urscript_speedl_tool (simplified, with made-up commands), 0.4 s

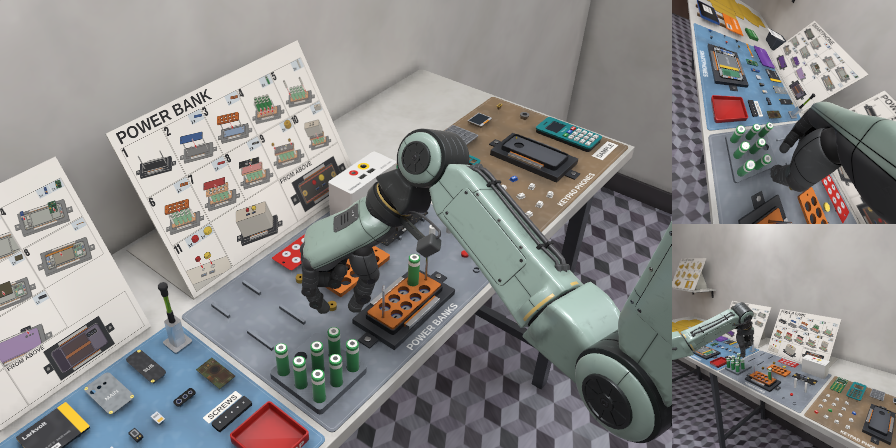R -17 730 711, 0 100 0, -100 0 0, 13, tips 19 34 149, 20 78 150, 8 53 90, -13 48 80. Base. Camera 1665, -2 64 77, 100 3 0

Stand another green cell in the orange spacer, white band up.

speedl(in_tool([0.017, 0.014, 0.038, 0.01, 0.00, -0.11]), a=5)
rq_move(227)
set_thumb([0.000, 0.000, 0.000])
set_index([0.000, 0.000, 0.000])
set_middle([0.000, 0.000, 0.000])
set_ring([0.000, 0.000, 0.000])
set_base([0.000, 0.000, 0.000])
